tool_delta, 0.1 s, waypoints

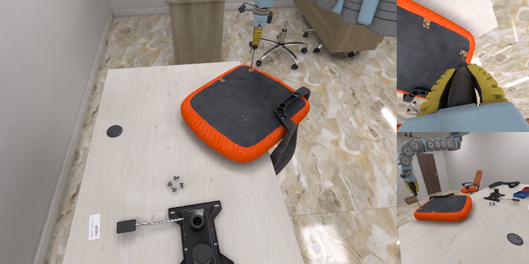R 250 617 1018, 0 100 1, 17 -1 99, 18. Base. Camera 854, -1 78 63, 100 2 0

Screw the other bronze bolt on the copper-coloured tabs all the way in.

R499499501501499520487 B500500500
